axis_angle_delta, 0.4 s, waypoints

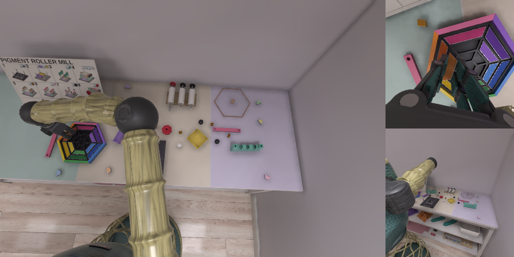R 575 393 71, 1 0 -100, -39 -92 0, 18. Base. Camera 364 -211 1000, 36 2 -93, 18 -98 5

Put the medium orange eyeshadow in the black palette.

position: 0.0 0.1 -1.5; rotation: -0.09 0.07 0.99 0.9; gripper: 0.8
base: 0.0 0.0 0.0
